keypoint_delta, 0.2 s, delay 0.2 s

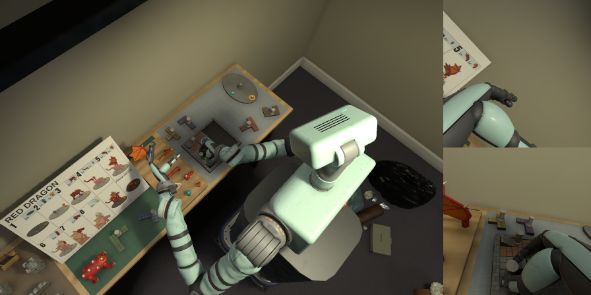R -8 1223 507, -45 88 -14, -28 1 96, 10, tips 12 24 105, 13 54 105, 6 38 54. L -132 999 428, 37 -12 92, 92 -2 -38, 81, tips 13 10 103, 18 -89 104, 3 -89 105. Base. Camera 1265, 6 91 40, 100 -6 0

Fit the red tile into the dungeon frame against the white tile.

R503484504502500495499500503t500498500i500502500m500498507 L500500500500500500500500500
